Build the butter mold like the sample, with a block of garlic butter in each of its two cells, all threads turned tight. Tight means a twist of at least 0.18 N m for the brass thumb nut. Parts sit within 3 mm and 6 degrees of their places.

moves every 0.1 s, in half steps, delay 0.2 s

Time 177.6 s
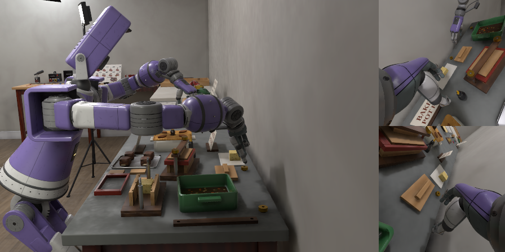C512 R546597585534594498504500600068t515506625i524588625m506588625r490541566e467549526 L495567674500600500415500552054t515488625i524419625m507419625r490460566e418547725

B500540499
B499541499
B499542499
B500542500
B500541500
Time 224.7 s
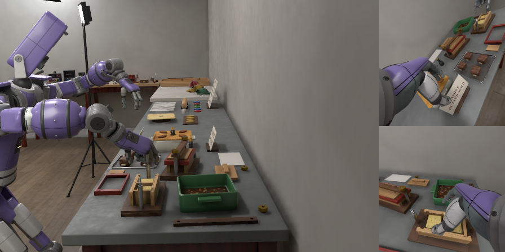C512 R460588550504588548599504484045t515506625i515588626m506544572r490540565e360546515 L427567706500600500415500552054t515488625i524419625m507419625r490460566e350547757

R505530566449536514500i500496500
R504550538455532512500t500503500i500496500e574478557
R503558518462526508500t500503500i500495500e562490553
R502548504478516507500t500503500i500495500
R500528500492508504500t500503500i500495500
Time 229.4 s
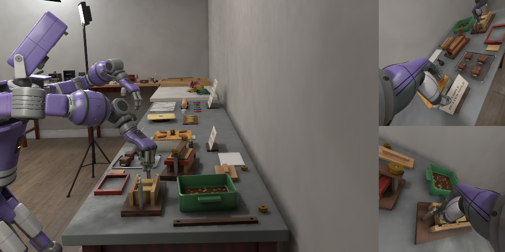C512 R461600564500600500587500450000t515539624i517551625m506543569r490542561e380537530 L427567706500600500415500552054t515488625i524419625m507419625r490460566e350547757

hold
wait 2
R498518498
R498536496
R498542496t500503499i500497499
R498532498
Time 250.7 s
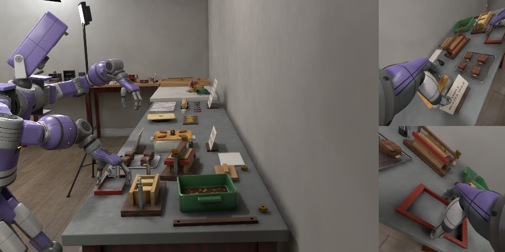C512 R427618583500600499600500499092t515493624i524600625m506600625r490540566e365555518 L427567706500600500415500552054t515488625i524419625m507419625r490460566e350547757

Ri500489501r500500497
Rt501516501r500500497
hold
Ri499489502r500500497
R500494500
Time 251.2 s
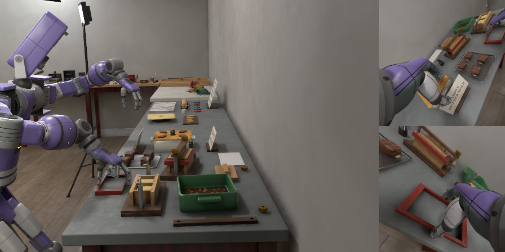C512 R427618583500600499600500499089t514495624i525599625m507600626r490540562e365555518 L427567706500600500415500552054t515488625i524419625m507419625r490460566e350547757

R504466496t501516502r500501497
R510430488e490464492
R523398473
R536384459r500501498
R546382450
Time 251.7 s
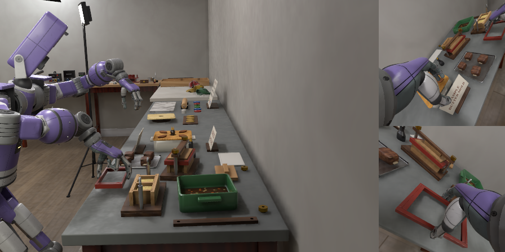C512 R428609581500600500600500499089t514495624i524599625m507600626r490541558e364552517 L427567706500600500415500552054t515488625i524419625m507419625r490460566e350547757

R550394444
R563424431
R573458417
R586482403e512492506
R586496403e520492511
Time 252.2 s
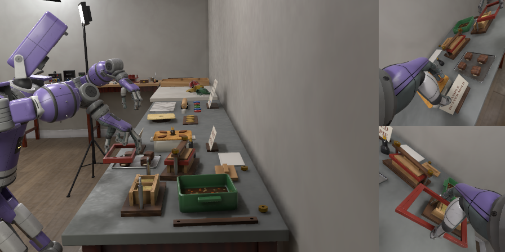C512 R442584566500600500600500499089t514495624i524599625m507600626r490542556e361543516 L427567706500600500415500552054t515488625i524419625m507419625r490460566e350547757

R576506415
R555516438
R531518465
R513514487
R500512500
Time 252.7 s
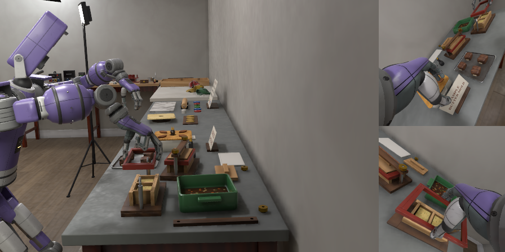C512 R460585546500600500600500499089t514495624i524599625m507600626r490542556e366543518 L427568706500600500415500552054t515488625i524419625m507419625r490460566e350547757

hold
R500504500
hold
hold
hold
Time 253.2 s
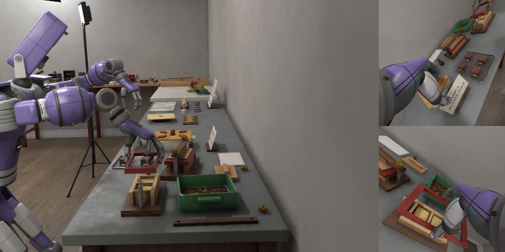C512 R461587545500600500600500499089t514495624i524599625m507600626r490542556e366544518 L427567706500600500415500552054t515488625i524419625m507419625r490460566e350547757

hold
R502520500500502504500
R504540500502502506500
R506552498504502508500
R504550496504500508500
R502536498504500506500
R502520500
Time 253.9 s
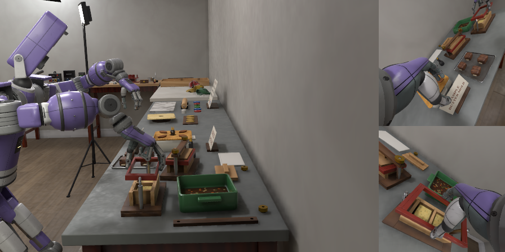C512 R461593545497600501600503498089t514495624i524599625m507600626r490542556e368546519 L427567706500600500415500552054t515488625i524419625m507419625r490460566e350547757

R502510500
R502506500500500502500
hold
hold
hold
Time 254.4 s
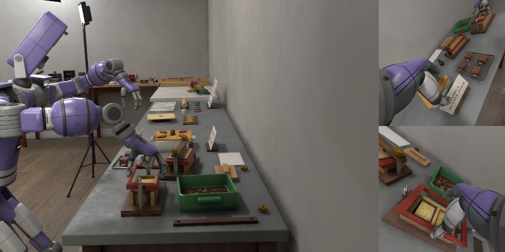C512 R462599545494600502600506498089t514495624i524599625m507600626r490542556e369547520 L427567706500600500415500552054t515488625i524419625m507419625r490460566e350547757

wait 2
R498506498
R498510498
R498514500
R500512500
R498508502
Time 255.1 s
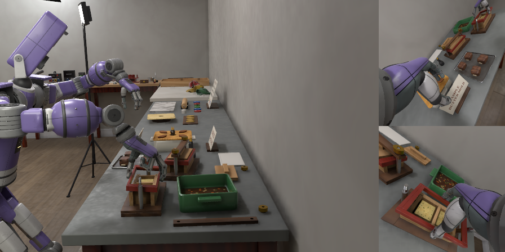C512 R461600545493600502600507498089t514495624i524599625m507600626r490542556e369548520 L427567706500600500415500552054t515488625i524419625m507419625r490460566e350547757

R496504504
R494504504500500496500
R494508502498500494500
R496510502494500492500
R498512502494500490500
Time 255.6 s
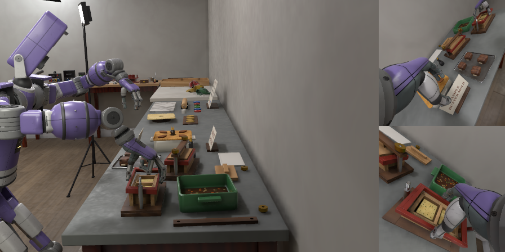C512 R461602546494600502600506498089t514495624i524599625m507600626r490542556e369549520 L427567706500600500415500552054t515488625i524419625m507419625r490460566e350547757

R500512500
R500508498
R502504500
R500502500
hold
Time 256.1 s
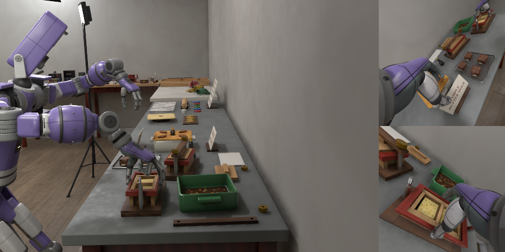C512 R461605546500600499600500498089t514495624i524599625m507600626r490542556e367550519 L427567706500600500415500552054t515488625i524419625m507419625r490460566e350547757

Rt502517502i499490501m499494500r499501500
Rt501513502i499492501m499496500r500501500 L504500498t500497500i500503500m500503500
Rt500504501i500498501m500499500 L521504487500494500500t500492500i500508500m500505500
Rt500499500i500501500m500501500r501499500 L539510476500488500500t500494500i500505500
Rt500499500i500501500r500499500 L558514462500482500500t500496500i500505500m500505500
R500498500t500498500i500501500m500502500 L570516457500480500500t500496500i500504500m500505500
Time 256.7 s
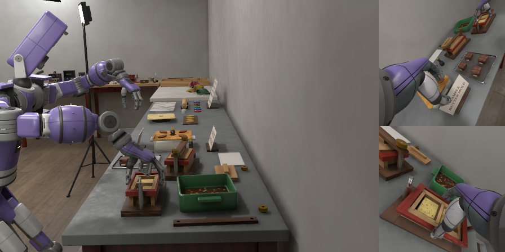C512 R460605546500600499600500498090t514495624i524600625m506600625r490543556e367550519 L429568705500600500414500551049t515485625i524421625m507422625r490460566e352547756

R500480500t500498500i500502500m500503500 L574516453500478500500
R500460500t500495499i500503500m500504500r500499502e496482498 L576518451502478500500t500496499i500501500m500501500
R494450504500496500500t501496499i500502500r500499505e492478496 L574516453502478498500t500499500i500501500m500501500
R480446511500490500500i499502500r500498506 L576516451500476498500t500497500m500502500
R449436528500474500500r500499506 L576516453500476498500t500494499i500503500m500504499r500500498
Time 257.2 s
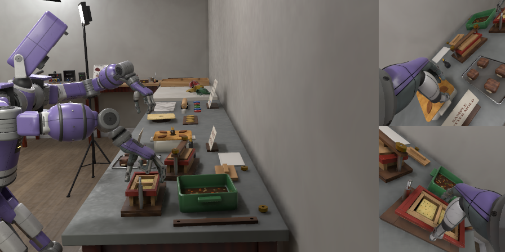C512 R460601545500600499600500498096t514491624i524603624m506604625r490542556e366548518 L446572694499600500406499535036t515479624i524428625m507428625r490460566e369550747

R422424541500460500500r500500505 L576516453502478498500t500498500i500501500m500501500r500500501
R408416548502454500500t500501500r500500504 L574516453502478498500t500502500m500499500r500500501e559492436
R406414550502452500500 L574516453500478498500i500499500
R412422546502456502500 L570516459500478498500
R422430541500460502500 L562514463500482498500
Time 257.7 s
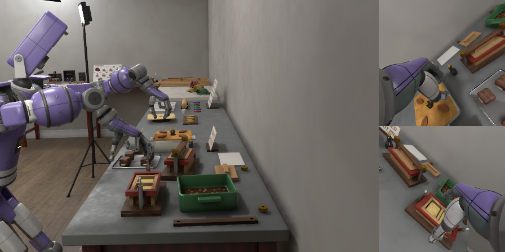C512 R446584553501600499597500523096t515488623i523605624m506605625r490540565e356544513 L466576682499600500401499516031t515475624i524429625m507430625r490460566e387550732

R443450532500470502500 L545510472500486498500
R461466520502480502500 L531506481500490498500
R480482511502488502500 L516502491
hold
hold
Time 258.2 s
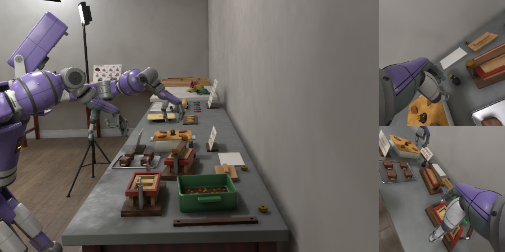C512 R429569562500600500586500551096t515489623i523605624m506605625r490540566e349542511 L479579674500600500400500501034t515478624i524429625m507429625r490460566e396549718

hold
hold
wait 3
B501499500
B503496500
B506491500
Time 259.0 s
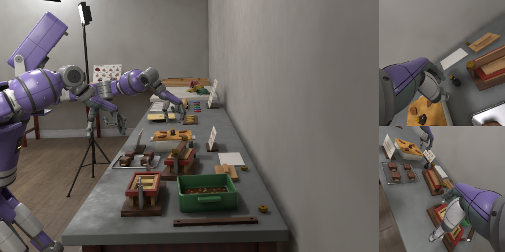C512 R428568562500600500585500552096t515489623i523605624m506605625r490540566e349542511 L480579673500600500400500500034t515478624i524429625m507429625r490460566e396549717

B510487500
B513483500
B516478500
B519474500
B521471500
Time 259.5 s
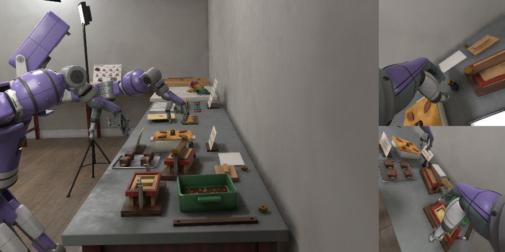C512 R432568558500600500585500552096t515489623i523605624m506605625r490540566e352542506 L484579668500600500400500500034t515478624i524429625m507429625r490460566e400549712

B524468500
B526465500
B528463500
B528462500
B529461500
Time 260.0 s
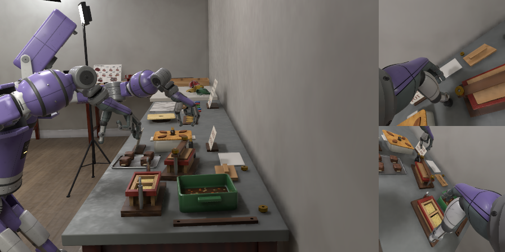C512 R444568540500600500585500552096t515489623i523605624m506605625r490540566e364542491 L496579651500600500400500500034t515478624i524429625m507429625r490460566e412549697

B529461500
B530460500
B529460500
B528462500
B527463500
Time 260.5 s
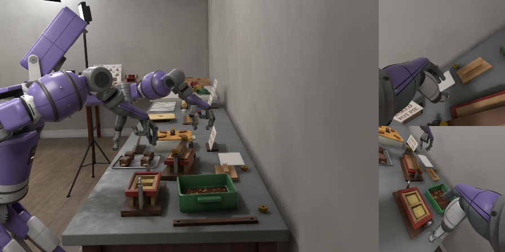C512 R460568520500600500585500552096t515489623i523605624m506605625r490540566e379542470 L512579631500600500400500500034t515478624i524429625m507429625r490460566e426549676

B526465500
B524468500
B522471500
B519474500
B516478500
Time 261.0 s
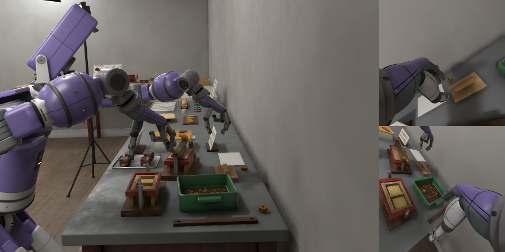C512 R472568503500600500585500552096t515489623i523605624m506605625r490540566e392542452 L524579614500600500400500500034t515478624i524429625m507429625r490460566e440549658

B513482500
B510487500
B506492500
R498498504
hold
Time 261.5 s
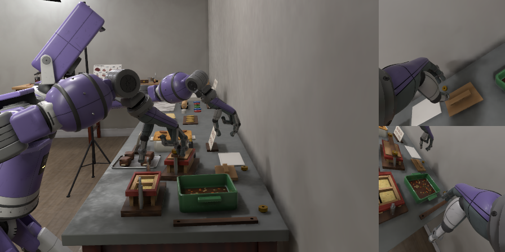C512 R480568492500600500585500552096t515489623i523605624m506605625r490540566e400542441 L532579603500600500400500500034t515478624i524429625m507429625r490460566e448549647

hold
hold
hold
hold
hold
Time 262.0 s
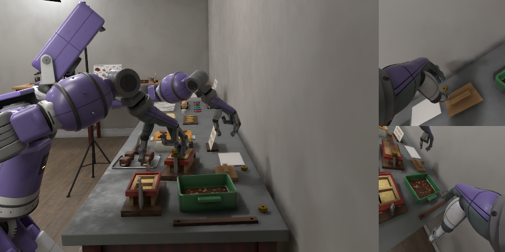C512 R480568492500600500585500552096t515489623i523605624m506605625r490540566e401542441 L532579603500600500400500500034t515478624i524429625m507429625r490460566e449549647

hold
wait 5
L498538504
L496578506
L496600510
L496594508
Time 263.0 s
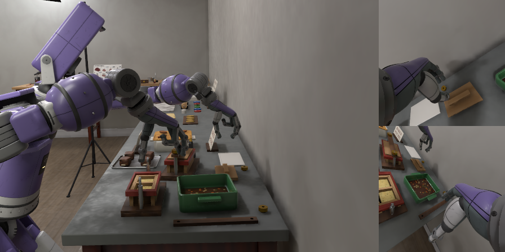C512 R480568492500600500585500552096t515489623i523605624m506605625r490540566e401542440 L532581603500600500400500500034t515478624i524429625m507429625r490460566e448550647

L496572504
L496550502
L500530500
L500518500e500500500
L500510500
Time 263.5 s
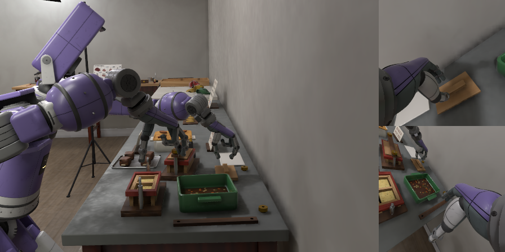C512 R480568492500600500585500552096t515489623i523605624m506605625r490540566e401542440 L531602605500600500400500500034t515478624i524429625m507429625r490460566e446561649

hold
hold
hold
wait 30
L504522494
L506542488500502500500
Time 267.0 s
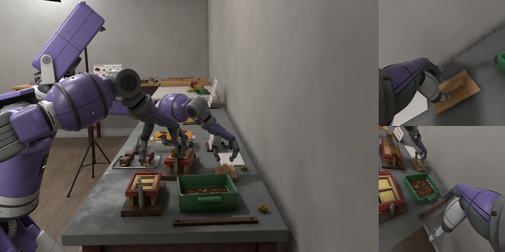C512 R480568492500600500585500552096t515489623i523605624m506605625r490540566e401542440 L531604605500600500400500500034t515478624i524429625m507429625r490460566e446561650

L504548490
L502534496
L500524498
L500512500
L500506500
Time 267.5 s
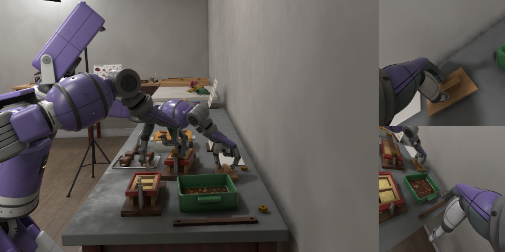C512 R480568492500600500585500552096t515489623i523605624m506605625r490540566e401542440 L532611603500600500400500501034t515478624i524429625m507429625r490460566e446565648

hold
Lt500497500i500502500m500502500
Lt500495500i500504500m500505500
hold
Lt500495500i500504500m500505500
Lt500495500i500504500m500505500
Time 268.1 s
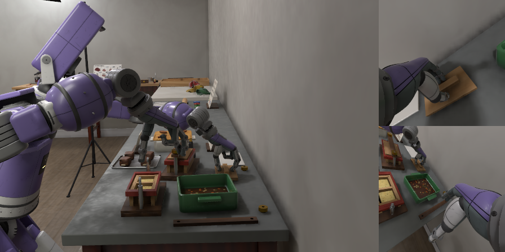C512 R480568492500600500585500552096t515489623i523605624m506605625r490540566e401542440 L532614603500600500400500501033t515478624i524430625m507430625r490460566e446566647

Lt500495500i500504500m500505500
Lt500494500i500504500m500505500
Lt500494499i500504500m500505500
Lt500494499i500504500m500502500
Lt500494500i500504500m500499500
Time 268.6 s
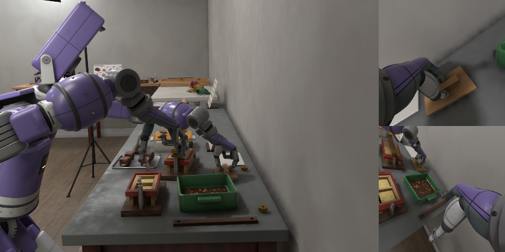C512 R480568492500600500585500552096t515489623i523605624m506605625r490540566e401542440 L532614603500600500400500501020t515472625i524436625m507438625r490460566e446566647

Lt500499500i500505500m500499500
Lt500496499i500501499m500503499
Lt501492497i499504498m499506498r500500498
Lt501487495i499505497m499508497r500500497
Lt501486496i499506498m499506498
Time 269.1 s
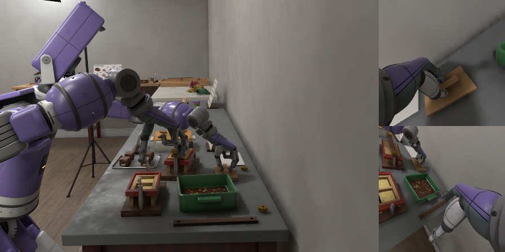C512 R480568492500600500585500552096t515489623i523605624m506605625r490540566e401542440 L532614603500600500400500501016t515470625i524440626m507439626r490460566e446566647

Lr500500497
Lm500506498r500500497
hold
Lr500500497
hold
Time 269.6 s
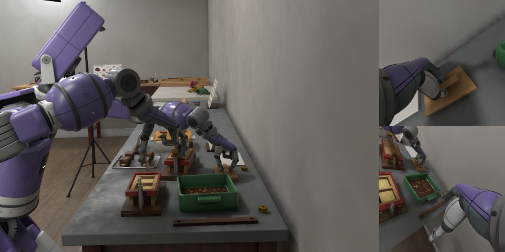C512 R480568492500600500585500552096t515489623i523605624m506605625r490540566e401542440 L532614603500600500400500501014t515468624i524440625m506440625r490459562e446566647

hold
Lr500499497
hold
hold
Lr500499499
hold
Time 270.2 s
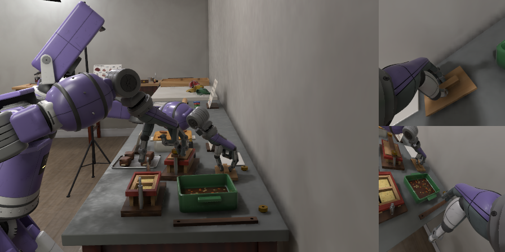C512 R480568492500600500585500552096t515489623i523605624m506605625r490540566e401542440 L532614603500600500400500501014t515468624i524440625m506440625r490458557e446566647

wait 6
L496468496
L488432490
L475396475500500500500
L459386464e506446506
L452376458502500502500e508438502
L450376460e508440496
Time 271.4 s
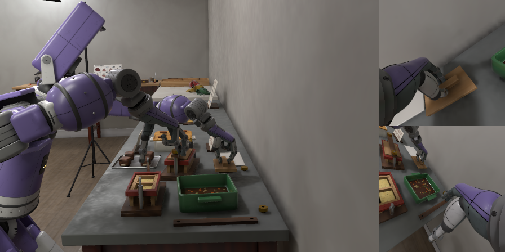C512 R480568492500600500585500552096t515489623i523605624m506605625r490540566e401542440 L529603601500600500400500501014t515468624i524440625m506440626r490458556e446561648

L448380460e511442486
L448378456500500502500e509438482
L440394451
L434412445502500504500
L423438437
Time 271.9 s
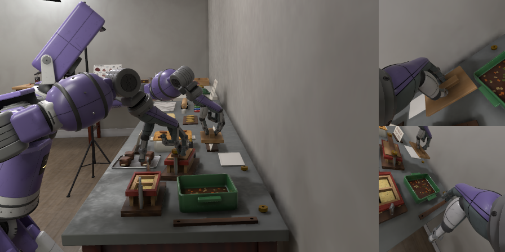C512 R480568492500600500585500552096t515489623i523605624m506605625r490540566e401542440 L517572590499600501400499501014t515468624i524440625m506440626r490458556e448546647

L411462426
L401486422e507464468
L401504420502500502500e503450468
L405526424502500504500e503454466
L411546428e508466462
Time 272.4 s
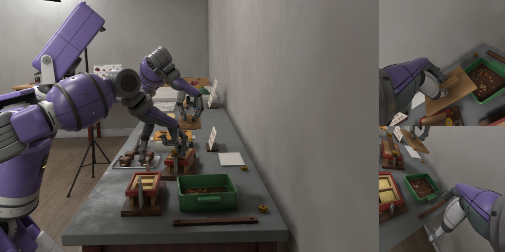C512 R480568492500600500585500552096t515489623i523605624m506605625r490540566e401542440 L499558575498600501400498501014t515468624i524440625m506440626r490458556e451537640

L421570437500500504500e510492458
L426584441e516516455
L430600445500500504500e518532445
L434600447e514520443
L446588456e508512442
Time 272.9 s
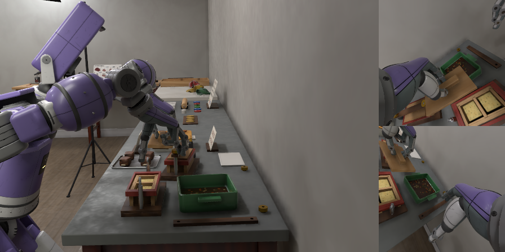C512 R480568492500600500585500552096t515489623i523605624m506605625r490540566e401542440 L474571555496600502400496501014t515468624i524440625m506440626r490458556e453531630

L459576468502498502500
L477550483
L492526494
L500510500
L500504500
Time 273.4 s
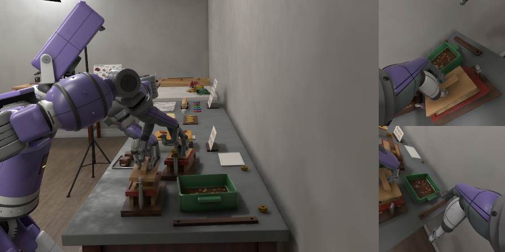C512 R480568492500600500585500552096t515489623i523605624m506605625r490540566e401542440 L461592545495600503400495500014t515468624i524440625m506440626r490458556e456537617

L500502500
hold
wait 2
Lt501488496m500507496r500499499
hold
hold
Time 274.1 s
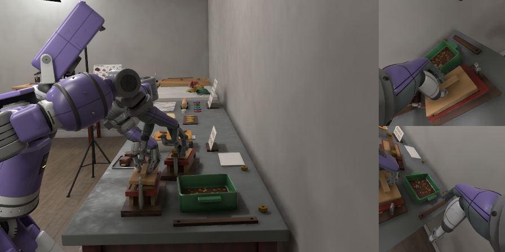C512 R480568492500600500585500552096t515489623i523605624m506605625r490540566e401542440 L461594545495600503400495500014t515468624i524440625m506440626r490458556e456538617

hold
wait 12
Lm499506498
hold
hold
hold
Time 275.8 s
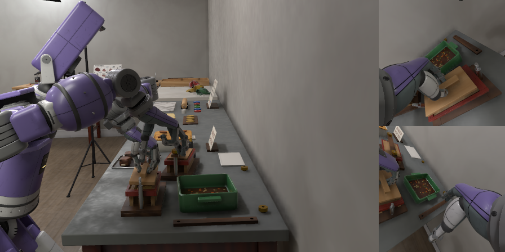C512 R480568492500600500585500552096t515489623i523605624m506605625r490540566e401542440 L461594545495600503400495500014t515468624i524440625m507440625r490457555e456538617

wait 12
L500506500498502500500
L500514500498502502500
L500518500498502504500
L500516498
L502510498498500502500
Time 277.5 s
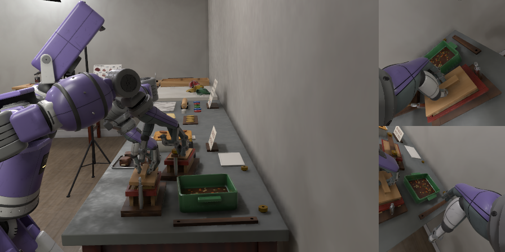C512 R480568492500600500585500552096t515489623i523605624m506605625r490540566e401542440 L461595545494600502400494501014t515468624i524440625m506440625r490457555e456539618

L504504496498500500500
L504502498498500498500
L500504498498500496500
L496506500496500494500
L496506502494502492500
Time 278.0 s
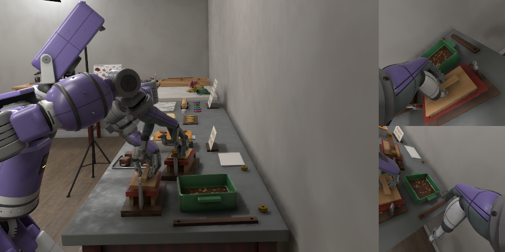C512 R480568492500600500585500552096t515489623i523605624m506605625r490540566e401542440 L462598544493600501400493501014t515468624i524440625m506440625r490457555e456541618

L498506502
L498504502500500498500
L498504502
hold
hold
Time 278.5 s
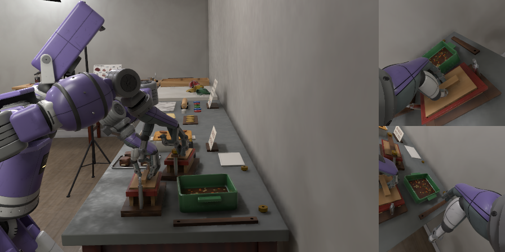C512 R480568492500600500585500552096t515489623i523605624m506605625r490540566e401542440 L462599545498600498400498502014t515469624i524440625m506440625r490457555e456542619

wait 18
Li498507498
hold
hold
hold
hold
hold
hold
hold
hold
hold
hold
hold
hold
hold
hold
hold
hold
Lt500487496i499506498
hold
hold
hold
hold
hold
hold
hold
hold
hold
hold
hold
hold
hold
R506508496500516500500t500509502i500494501m500496500 L500502500t500492498i500504499m500503499
R510518494500532500500t500515502i500488501m500491500 L500500498500500500500t500498500i500501500m500501500
R514526491500546500500t500516501i500486501m500488500 Lt500501500i500499500m500499500
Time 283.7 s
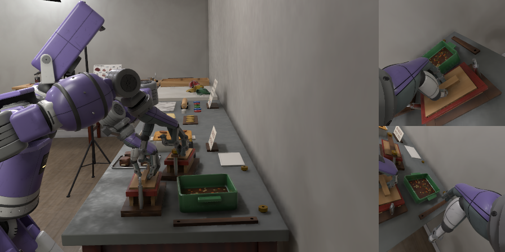C512 R480568492500600500585500552096t515489623i523605624m506605625r490540566e401542440 L461599545498600498400498502013t515469624i523440625m506440625r490457555e456542619

R516530489500556500500t500511500i500489500m500488500 Lt500501500i500498500m500498500
R518530489500560500500t500503500i500496500m500490500 L502494500t500502500i500498500m500498500
R520532489500560500500t500502500i500497500m500495500 L502482504t500502500i500497500m500497500
R520532489500560500500t500503500i500501500m500501500 L505458518500504500500t500505500i500495500m500494500r500501503e495470526
R518532489500558500500t500508500i500498500m500500499r500500499 L508440540500508500500i500495500m500494500r500501505e488458552
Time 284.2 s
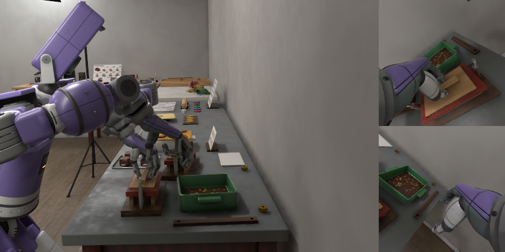C512 R484574490499600500599500514069t515506625i523589626m506590625r490540566e402543441 L461599544498600498400498502018t514471624i523438625m506438625r490457555e456542619

R518530489498560500500t500499500i500501500m500499500r500500501 L517440581500514500500t501502500i500496500r500501505
R518530489498560500500t500503500i500498500m500496500r500500499 L523454615500520500500r500501505
R520532491498560500500t500496500m500498501r500500501e545498520 L526466635500522500500r500501505
R520532491500560498500m500499500e545498522 L526466635500522500500i501499500r500501505
R521532487500562498500 L528464635500524500500r500501503
